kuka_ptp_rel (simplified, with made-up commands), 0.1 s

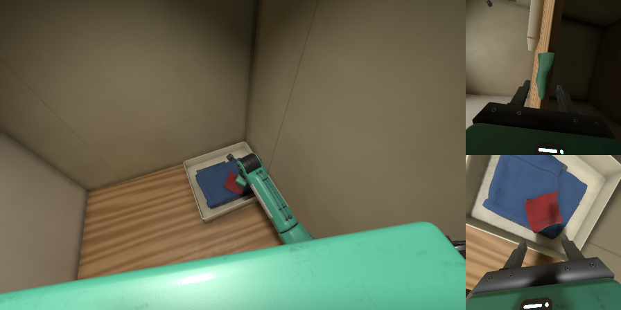R joints 9 3 -21 97 1 -92 -31, 541 -126 182, 24 1 -97, 77 -61 18, 72. L joints -35 17 -55 51 -128 -88 64, 22 202 9, 99 -1 -13, -13 1 -99, 55. Torso joints 938. Base. Head -9 52. Camera 126 -11 923, 61 -9 -78, -15 -99 0

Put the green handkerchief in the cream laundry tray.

L: PTP_REL {A1 0.23, A2 0.18, A3 0.05, A4 0.55, A5 0.16, A6 0.53, A7 -0.26}
L: GRIP(50.4)
